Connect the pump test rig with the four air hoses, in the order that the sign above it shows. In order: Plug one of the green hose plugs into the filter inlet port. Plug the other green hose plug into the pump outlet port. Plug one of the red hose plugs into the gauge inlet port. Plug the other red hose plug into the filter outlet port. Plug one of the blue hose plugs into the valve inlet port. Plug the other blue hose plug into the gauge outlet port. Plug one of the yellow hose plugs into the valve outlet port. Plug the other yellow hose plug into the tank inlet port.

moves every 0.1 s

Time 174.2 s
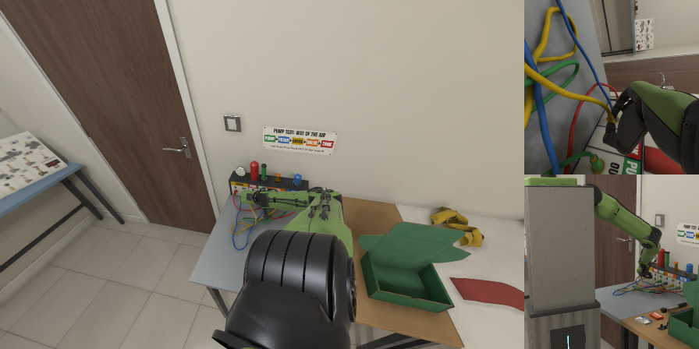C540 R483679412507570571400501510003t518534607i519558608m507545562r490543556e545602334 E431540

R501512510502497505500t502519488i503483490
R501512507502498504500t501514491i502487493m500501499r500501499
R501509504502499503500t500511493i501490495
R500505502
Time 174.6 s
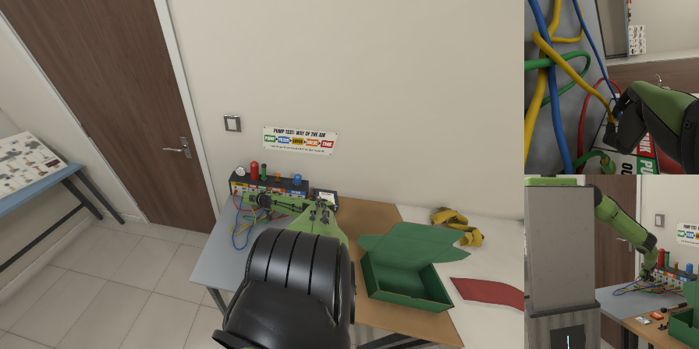C540 R483684415500569573400494506003t518533607i518558608m507546561r490544555e541608331 E431540

Rm500500501r500500501
hold
hold
R500498502501502497500
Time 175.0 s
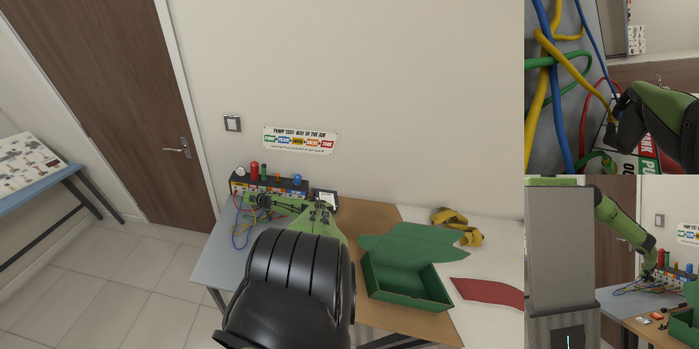C540 R483684415500568573400494506004t518533607i518558608m507546562r490544556e540609331 E431540

R501497503502503494500
R501497504502504493500
R501497503502504494500
R500498503
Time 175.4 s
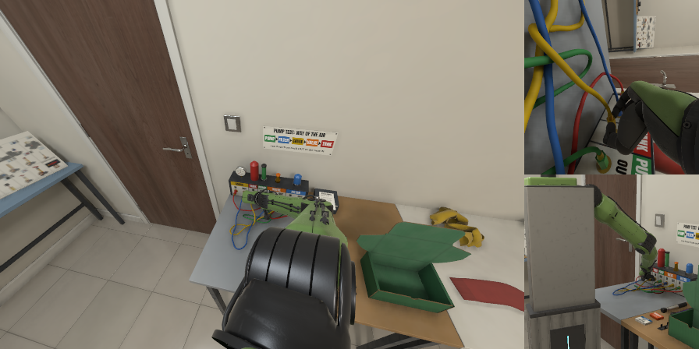C540 R484683417511566575401503512004t517533607i518558608m507546562r490544556e540608332 E431540

R501499504501501500500
R501500505
R501500505500500502500
R501500505500500503500
